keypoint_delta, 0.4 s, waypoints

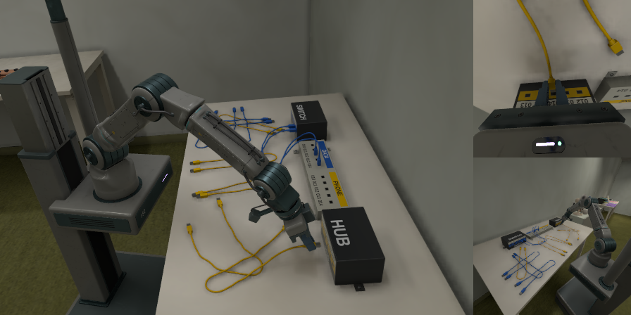R 126 760 760, 40 92 0, -2 0 100, 13. Base. Camera 816, -4 54 84, 100 8 0

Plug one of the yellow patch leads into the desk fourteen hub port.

R499504500500501513501500488 B500500500
